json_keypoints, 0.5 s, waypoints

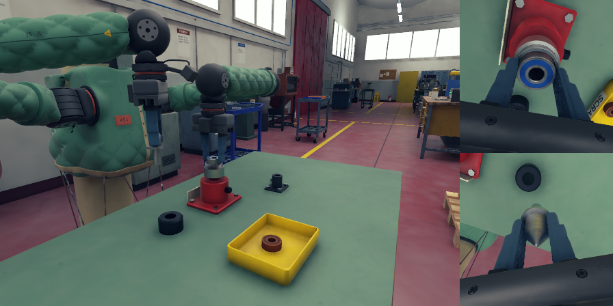R 693 -331 227, 0 0 -100, 61 -79 0, 25. L 693 -132 140, 0 0 -100, 100 7 0, 41. Base. Camera 1147 -707 337, -55 80 -25, 82 57 -1
{"right": {"points": [692.4, -331.3, 346.5, 679.0, -313.0, 226.5, 706.5, -348.9, 226.5]}, "left": {"points": [693.3, -132.3, 260.0, 723.8, -130.2, 139.9, 662.8, -134.4, 140.0]}, "base": [0.0, 0.0, 0.000]}

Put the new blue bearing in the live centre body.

{"right": {"points": [692.7, -331.6, 346.9, 683.2, -318.4, 226.9, 702.8, -343.9, 226.9]}, "left": {"points": [692.7, -132.2, 257.4, 734.5, -133.3, 137.6, 652.3, -131.9, 137.2]}, "base": [0.0, 0.1, 0.000]}
